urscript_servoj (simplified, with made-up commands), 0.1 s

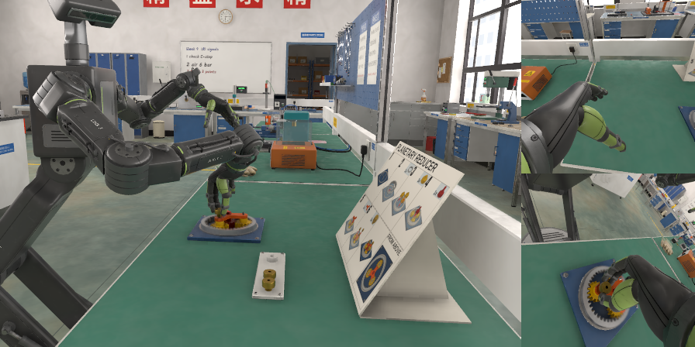R joints 52 46 -51 91 101 -93 -80, 421 -201 71, 0 0 -100, -46 89 0, 22, tips 15 28 124, 24 65 125, 6 65 125, -10 40 66, -22 39 60. L joints 22 69 0 127 74 -73 62, 438 272 253, 12 -53 -84, -98 -22 -1, 96, tips 15 12 123, 21 -106 124, 4 -106 125, -13 -107 122, -28 -104 102. Torso joints 404. Base. Camera 399 -1332 399, 11 97 -20, 99 -11 2
right: servoj([0.9102, 0.7999, -0.8971, 1.5845, 1.7714, -1.6251, -1.3891])
right: rq_move(196)
right: set_thumb([0.015, 0.028, 0.124])
right: set_index([0.024, 0.065, 0.125])
right: set_middle([0.006, 0.065, 0.125])
right: set_ring([-0.010, 0.040, 0.066])
right: set_little([-0.022, 0.039, 0.060])
left: servoj([0.3829, 1.2026, -0.0009, 2.2168, 1.2905, -1.2788, 1.0899])
left: rq_move(0)
left: set_thumb([0.015, 0.012, 0.123])
left: set_index([0.021, -0.106, 0.124])
left: set_middle([0.004, -0.106, 0.125])
left: set_ring([-0.013, -0.107, 0.122])
left: set_little([-0.028, -0.104, 0.102])
set_torso([0.404])
set_base([0.000, 0.000, 0.0000])

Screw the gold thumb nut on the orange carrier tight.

right: servoj([0.9506, 0.7476, -0.9271, 1.5244, 1.7748, -1.7394, -1.5416])
right: rq_move(206)
right: set_thumb([0.015, 0.027, 0.124])
right: set_index([0.024, 0.062, 0.125])
right: set_middle([0.006, 0.064, 0.125])
left: servoj([0.3790, 1.2043, 0.0040, 2.2198, 1.2924, -1.2784, 1.0914])
set_base([0.000, 0.000, -0.0001])
